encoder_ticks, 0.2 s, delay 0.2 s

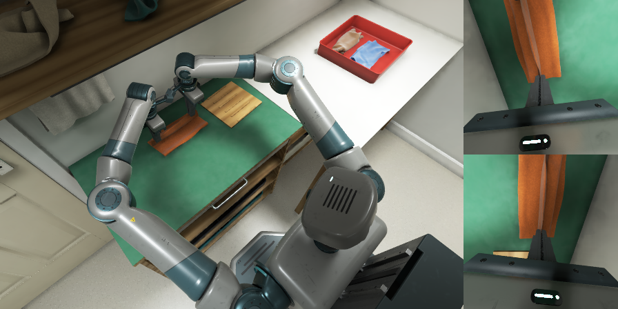R joints 110 15 -103 65 106 -87 -41, 750 -90 62, 10 0 -99, 99 -1 10, 3. L joints 104 17 -92 69 97 -93 -39, 737 93 63, 10 0 -99, -99 1 -10, 2. Torso joints 457. Base. Camera 101 275 903, 38 -36 -85, -68 -74 0
3295,2217,872,2788,3251,1059,1576,3,3237,2247,1000,2835,3155,988,1608,2,457,0,0,2048

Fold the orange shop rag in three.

3290,2218,864,2788,3298,1031,1572,6,3225,2247,1006,2836,3191,953,1612,3,458,0,0,2048
